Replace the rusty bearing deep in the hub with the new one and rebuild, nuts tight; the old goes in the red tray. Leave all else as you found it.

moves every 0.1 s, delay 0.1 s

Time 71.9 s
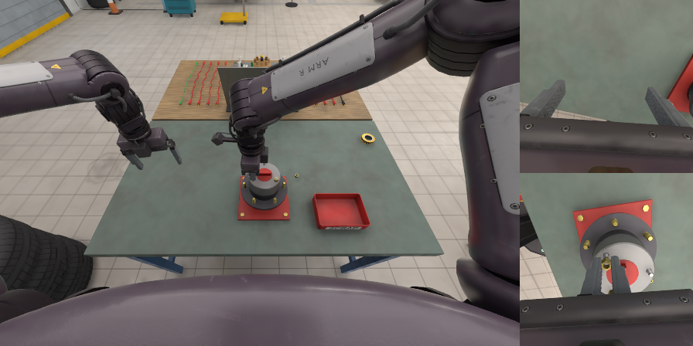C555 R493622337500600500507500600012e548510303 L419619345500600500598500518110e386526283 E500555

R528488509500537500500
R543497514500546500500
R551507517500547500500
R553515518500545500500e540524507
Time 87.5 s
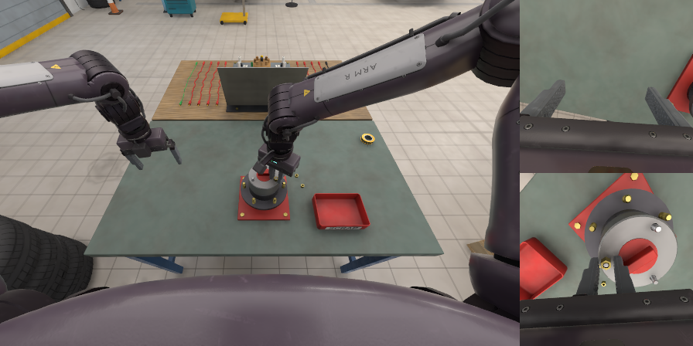C555 R512627337500600500417500556019e565513304 L418619345500600500598500518110e385526283 E500555

R502500499500555500500
R501500499501557500500
R501500499501557500500
R501499499500558500500
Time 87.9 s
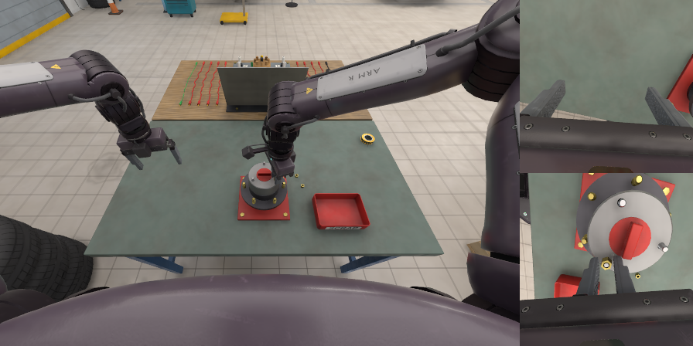C555 R511628336500600500480500598019e569520307 L418619345500600500598500518110e385526283 E500555

R501499499500558500500e504514504
R501500499500557500500
R501500499500557500500
R501499499500557500500
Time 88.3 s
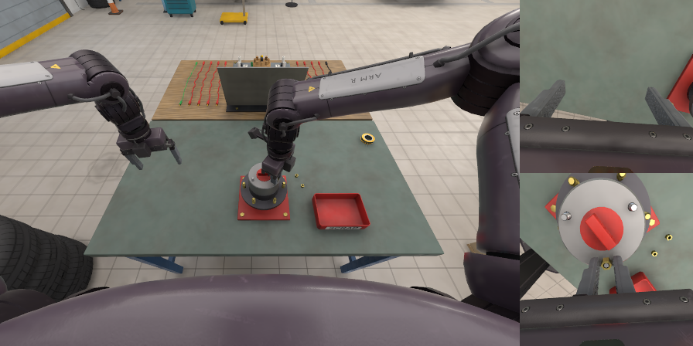C555 R511627337500600500562500578019e573526308 L418619345500600500598500518110e385526283 E500555

R501499498501557499500e502512503
R501500498501557499500
R501500499500557500500e499504501
R501499499500557500500
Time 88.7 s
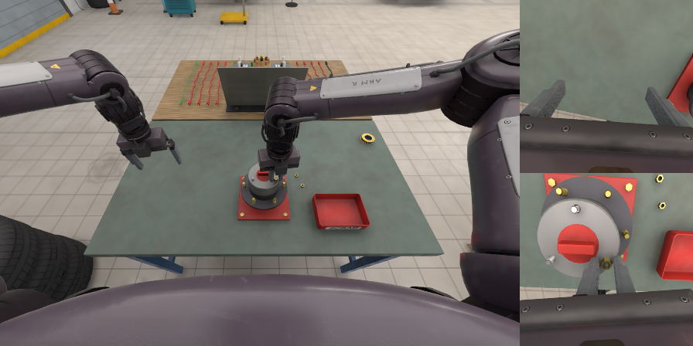C555 R511627336500600500600500503019e575532309 L418619345500600500598500518110e385526282 E500555

R501499499500558500500e497501501
R501500499500558500500e497500501
R501499499501557500500e498497500
R501499498501557500500e497502501
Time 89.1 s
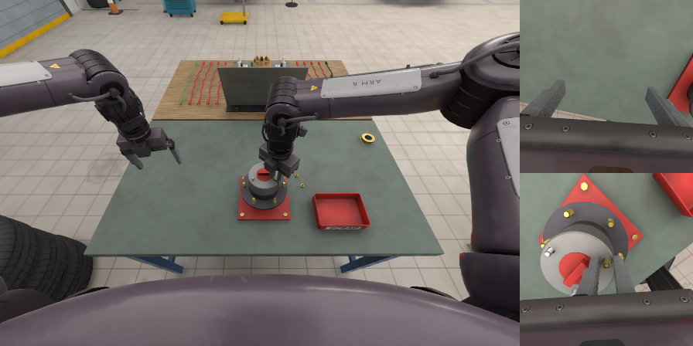C555 R511627337500600500566500425019e575532309 L418619345500600500598500518110e385526282 E500555

R501499498500557500500e496500501
R501500499500557500500e498501501
R501499499500558500500e498502501
R501499499500558500500e499503501
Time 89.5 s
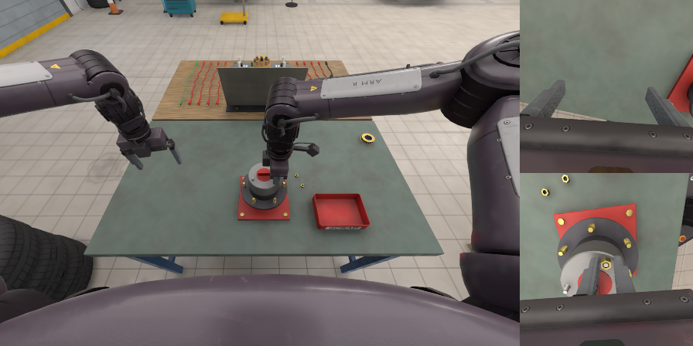C555 R511627337500600500486500401019e575531309 L418619345500600500598500518110e385526283 E500555

R502499499500557500500e497501501
R502500499500553500481e498498500
R501500499500533500500
R500499498500512500500
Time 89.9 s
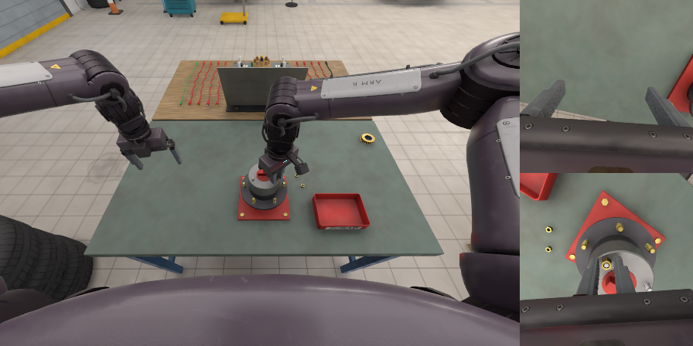C555 R512627337500600500416500445019e575531309 L418619345500600500598500518110e385526283 E500555

hold
hold
hold
R501499499500496500500
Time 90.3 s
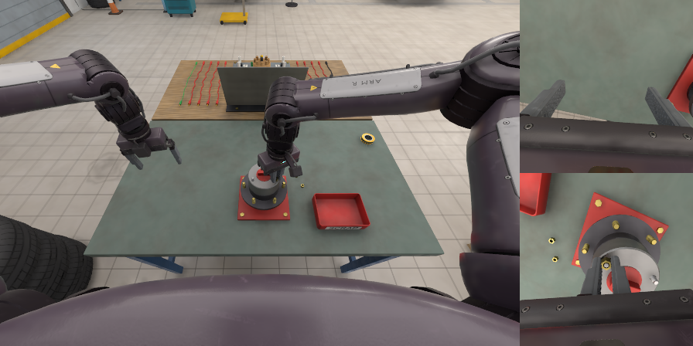C555 R511627336500600500411500455012e575531309 L418619345500600500598500518110e385526282 E500555

R501499499500476500500
R501499499500454500500e494489499
R501499499500444501500
R501499499500443501500e493486497
